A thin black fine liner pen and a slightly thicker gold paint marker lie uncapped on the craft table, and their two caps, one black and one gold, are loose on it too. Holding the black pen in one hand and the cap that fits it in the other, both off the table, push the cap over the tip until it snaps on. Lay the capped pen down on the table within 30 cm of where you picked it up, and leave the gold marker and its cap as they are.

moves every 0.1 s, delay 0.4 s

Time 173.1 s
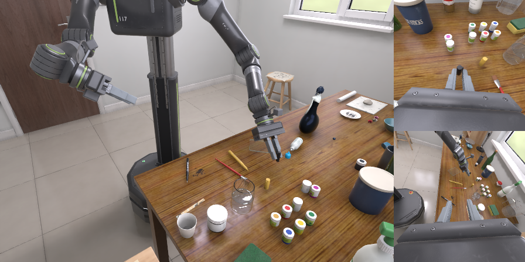C532 R454575403578559524551463423036e396547462 L572639419527569433406503466013e556574524

R508505505 L451477495500518495500
R505503504 L451477495500518495500
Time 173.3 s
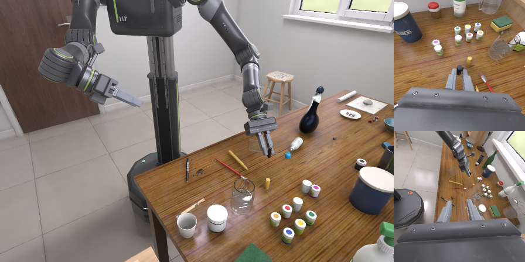C532 R458579404578559524551463422036e399548463 L560632417519568429402508481013e555574526

R502501503 L451477495500518495500
R500500502 L451477495500518495500
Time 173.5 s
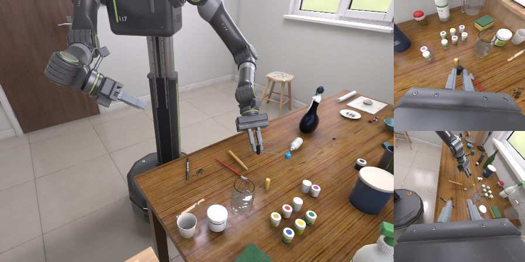C532 R460580405578559524552463423036e400548464 L551629416514568428401511492013e554575527

R500499502 L451477495500518495500
L452478496500518495500
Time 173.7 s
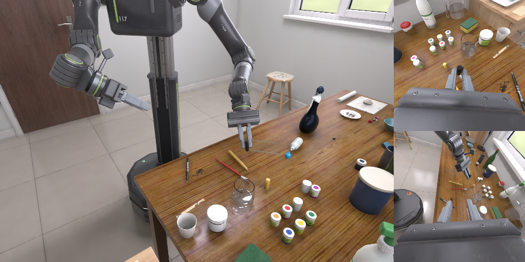C532 R462582406577559524551463423036e402548464 L538623414504567426402516509013e551578526

L452477496500518494500
L452477496500518494500
